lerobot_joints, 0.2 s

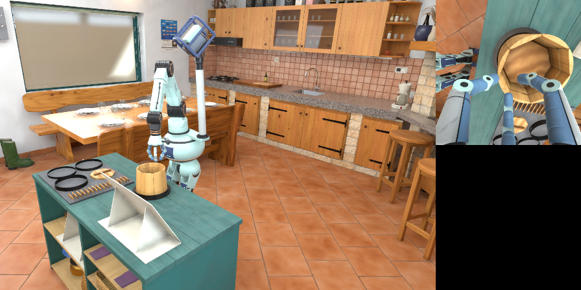R joints -36 26 113 -3 33 49, 369 277 190, 3 5 -100, 98 -19 2, 37, tips 0 -27 147, 23 13 146, -23 13 146. Torso joints 311. Base. Camera 1349 1705 897, -69 -65 -34, -69 72 3
{"j1.pos": -35.7, "j2.pos": 25.7, "j3.pos": 113.5, "j4.pos": -2.9, "j5.pos": 33.4, "j6.pos": 48.7, "grip.pos": 26, "thumb_x.pos": 0.0, "thumb_y.pos": -27.3, "thumb_z.pos": 146.6, "index_x.pos": 22.9, "index_y.pos": 13.2, "index_z.pos": 146.1, "middle_x.pos": -22.9, "middle_y.pos": 13.3, "middle_z.pos": 146.3, "t1.pos": 311.4, "forward.pos": 0.0, "left.pos": 0.0, "turn_left.pos": 0.0}

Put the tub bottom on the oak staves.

{"j1.pos": -30.1, "j2.pos": 21.9, "j3.pos": 119.8, "j4.pos": -5.0, "j5.pos": 22.9, "j6.pos": 57.9, "grip.pos": 28, "thumb_x.pos": 0.0, "thumb_y.pos": -28.3, "thumb_z.pos": 146.6, "index_x.pos": 24.1, "index_y.pos": 14.1, "index_z.pos": 146.2, "middle_x.pos": -24.2, "middle_y.pos": 13.7, "middle_z.pos": 146.3, "t1.pos": 311.3, "forward.pos": -0.2, "left.pos": 0.0, "turn_left.pos": 0.0}
